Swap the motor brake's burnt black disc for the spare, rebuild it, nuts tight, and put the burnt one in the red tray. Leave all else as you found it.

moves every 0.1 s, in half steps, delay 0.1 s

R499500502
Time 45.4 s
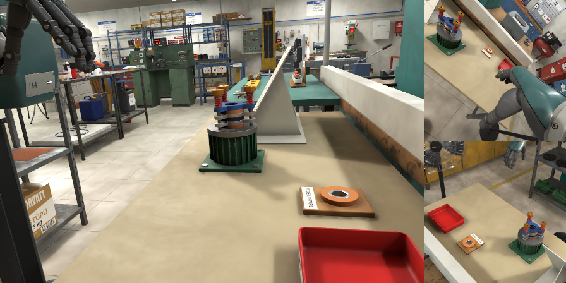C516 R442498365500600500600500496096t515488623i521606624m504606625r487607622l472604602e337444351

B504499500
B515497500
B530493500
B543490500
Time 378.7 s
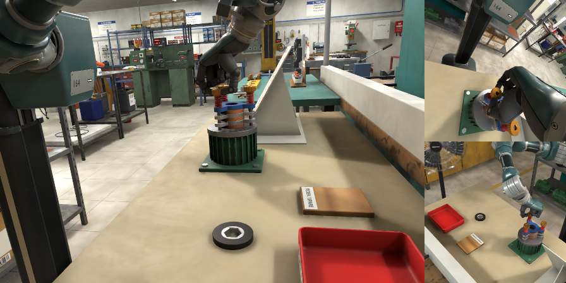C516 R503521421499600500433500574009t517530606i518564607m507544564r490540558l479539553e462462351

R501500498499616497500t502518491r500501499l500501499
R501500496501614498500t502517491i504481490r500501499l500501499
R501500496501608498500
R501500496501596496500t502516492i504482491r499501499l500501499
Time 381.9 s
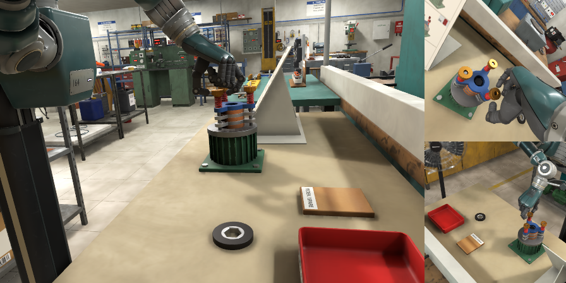C516 R503522420498600500600502494022t516521606i517571608m507544571r490541561l479539556e449447348

R499498504503410499500r500500502e457538455
R501498504501416498500l500500502e472540465
R501498504501418498500r500500501e490562469
R501502504503418499500l501500502e504582472
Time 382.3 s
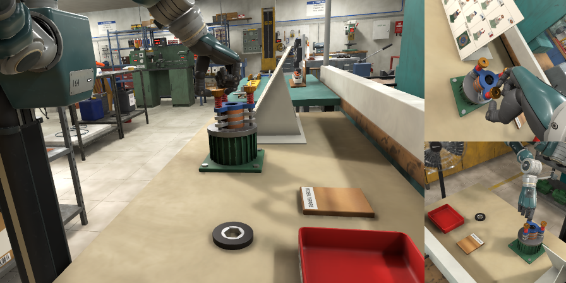C516 R503521421500600499579501561020t517522606i517571608m507543574r490540566l478539558e441459337

R501502504502416501500e519586483
R499500504502416501500e529582495
R499498504502436501500
Re514532503
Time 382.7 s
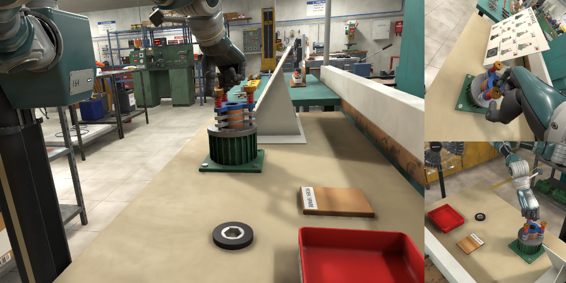C516 R503521421500600500533500595020t517522606i517571608m507543574r490540566l479539560e446474335

R497498503501492498500
hold
hold
hold
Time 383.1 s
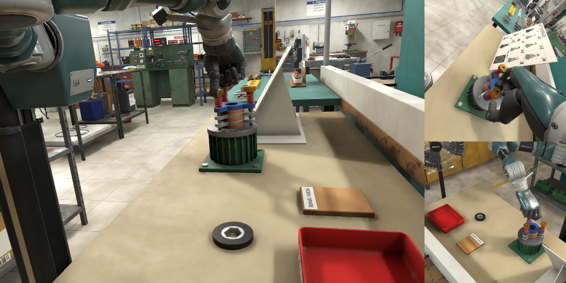C516 R503521421500600501526499597020t517522606i517571608m507543574r490540566l479539560e447476335

hold
R499500504t500501500i500499500
Rt500503500i500497499l500500499
R499500504t501513496i502487495m500500498r500500498l500500498
Rt500504500i500496500m499500500r499500500l499500500
Rt500504501i499502501l500500501
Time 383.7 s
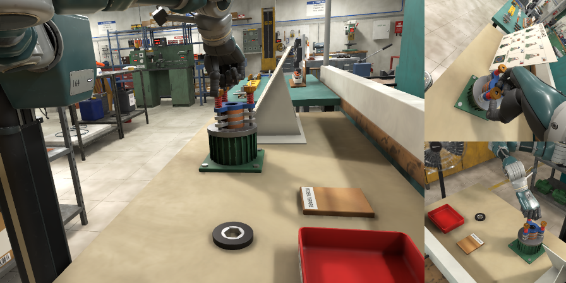C516 R503521421500600500526499597011t517528605i518565606m507543573r490540565l479539559e447475335

Rt501508498i502491497m500501500r500500499l500500499
Rt502520490i504479488m500500497r500500497l501500497
Rt504527484i506473482
Rm500500497r500500497l501501497
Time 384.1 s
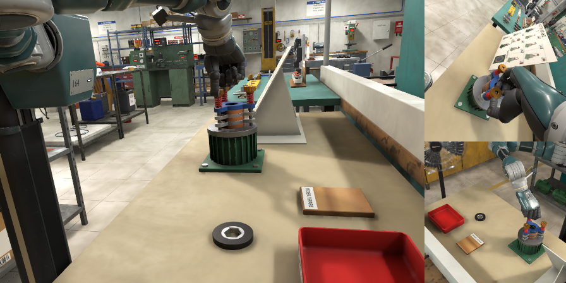C516 R504521421500600501526499597009t517530605i520564606m506544572r490540564l479539557e447476335

R497498503500506500500t504529483i504473482m500500497r500500497
R497498503498536499500i505473483m500500497l501501498
R497498503498568499500m500500497r500500497l500500498
R497498503500584500500m500500497l500500498e475472491
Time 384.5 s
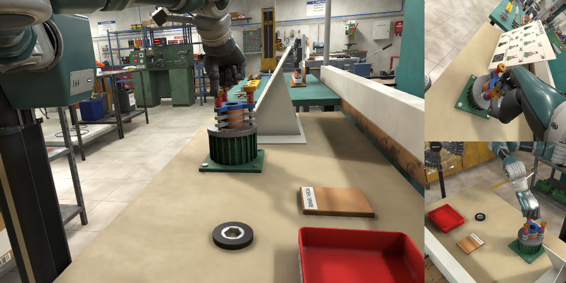C516 R503521421500600500541500591008t516530606i519564606m506543568r490540561l479540555e444474334

R499498504500588500500
R498498506501566498500i505473482m500500497r500501498l500501498
R498498506501534498500
Rt510527483i505474484m500501498
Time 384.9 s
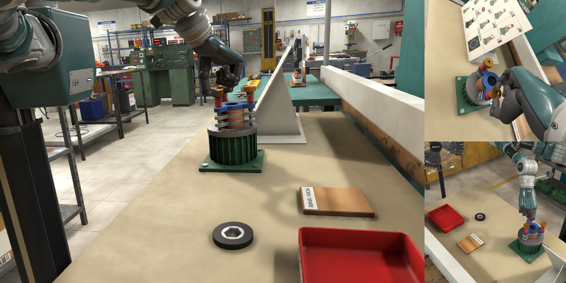C516 R503522420500600501579500562007t512531606i519564606m506544565r490540558l479540553e443470334

R500498506i505475484r500501499l500501499
Rt510526484i505475485
R498498506498524499500t509525484i505476485r500501499
R498498506498558499500i505476486r500501499
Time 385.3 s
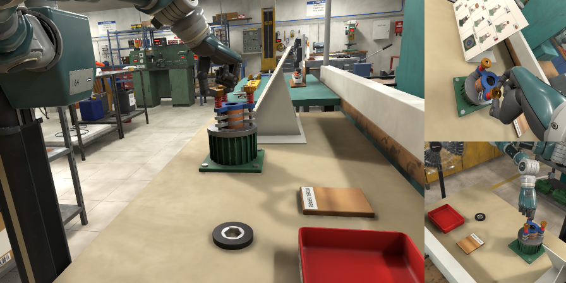C516 R503521420500600501582500557008t514531606i518563606m506544563r490541557l478542551e444469334

R497498508498584499500t508525485i505477486r499502499e537468532
R497498508498596499500i505477487e554462547
R499498508498578499500t509524485e550468545
R502498507498542499500
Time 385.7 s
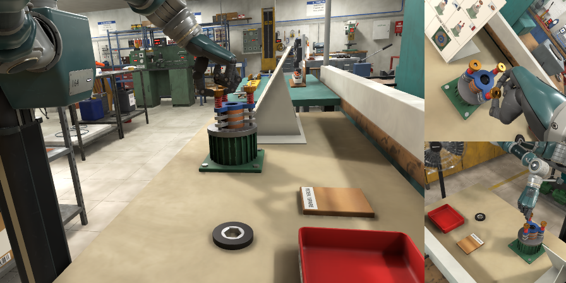C516 R502522420500600501600500503008t513531606i518564607m506544563r490543556l478542551e452463342

Rt510523486i505478488
hold
Ri504479488
R502498505500494500500t505513494i502488495
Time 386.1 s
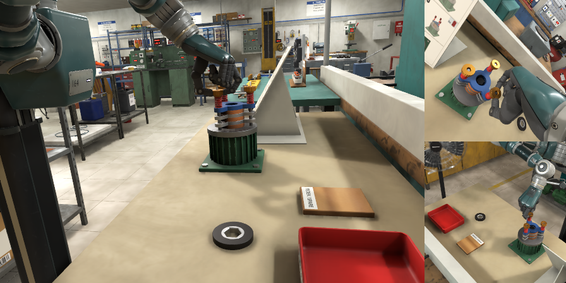C516 R502522420500600500600500493008t514530606i518564607m506544563r489543556l478542551e453463343

R501498503500484500500t499500500i500499500
R500500500500464500500t499499500i499500500
R500500500498442499500t500499499i500501499
R500500500500446500500t500498499i500501499
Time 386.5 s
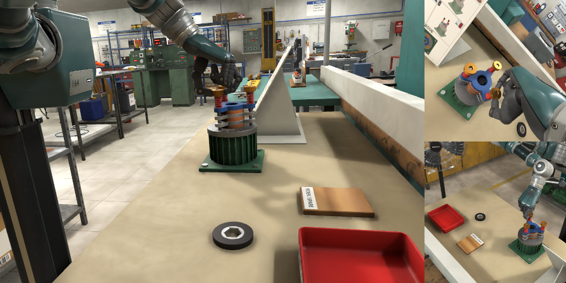C516 R503521420500600500599500511011t513528607i517565608m506544563r489543556l478542551e448466338

R500500500500470500500t499498499i500502499
R499500502500490500500t500494501i499506500m500499504r500498504l500499503
Rt502494500m500500506r500499503
Rt503497500m500500506r500498507l501498506
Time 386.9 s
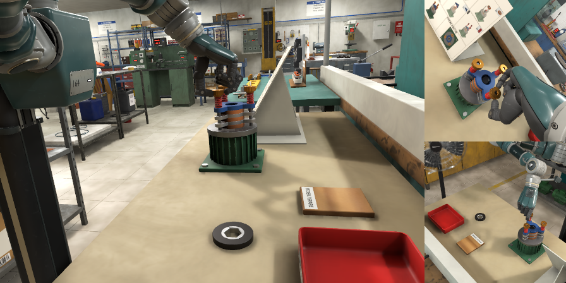C516 R503522420500600500595500531018t513524607i517570607m506544565r490542558l478541552e446467337

Ri500501500m500500506r500500504l501499503
Rm500499505r500500504l500500503
Rm500500504r500499504l501499503
R497498503t501508498i501493498m500500501r500499502l501499502
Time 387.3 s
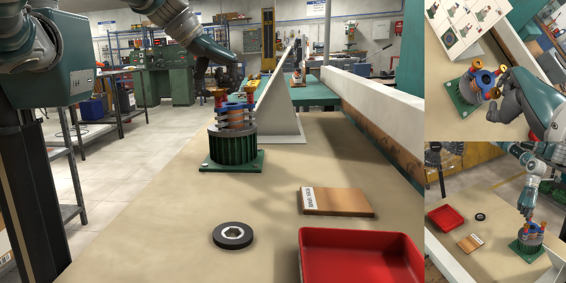C516 R503522420500600500595500531020t516522607i517572607m506543573r490541563l478540557e446468336

Rt501502500i500498501m500500501r500499502l501499502
Rt501503500i500496501l500500501
R499500504t501501501i500496501
hold
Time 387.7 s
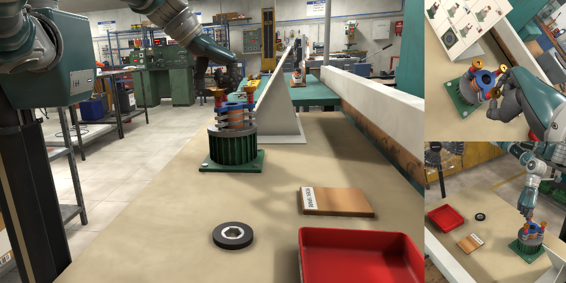C516 R503521420500600500595500531014t517526606i517568608m506543574r490540566l479539560e446467336

Rt500503500i500499500
Rt500507497i501492496m500500499r500500499l500500499
Rt502519491i504481489m500500497r500500497l501500497
Rt504528483i507473481
Rt504528484i506474482m500500497r500500497l501501497
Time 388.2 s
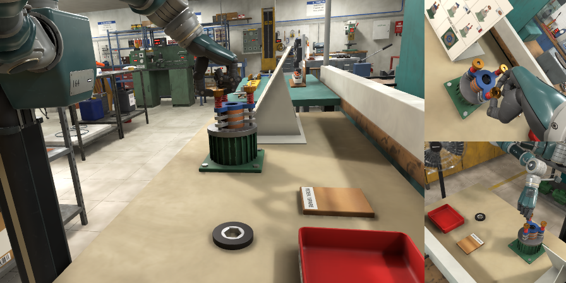C516 R503522420500600500595500531009t517530605i518564606m506543571r490540563l479539557e446468337

Rt504529483i506473482m500500497r500500497l501501497
R499496504500512500500m500500497
R499496504500532500500m500500497r500500497l500500498e516484514
R499498504498546499500t504528482i506472481m500500497l500500498
R497498508498552499500m500500497r500501497l500500498
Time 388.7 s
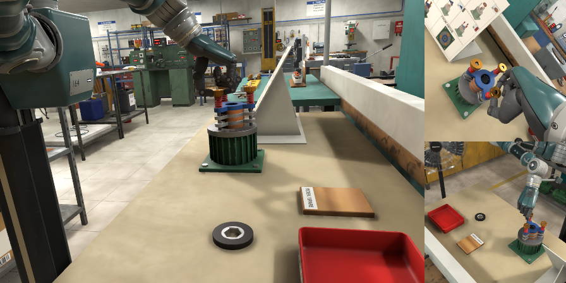C516 R502522420500600500599500517008t517531606i518564607m506543567r490540560l479540554e449465339

R499498508498542499500
R500498506500524500500m500501498r500501498l500501498
R501496504500508500500
hold
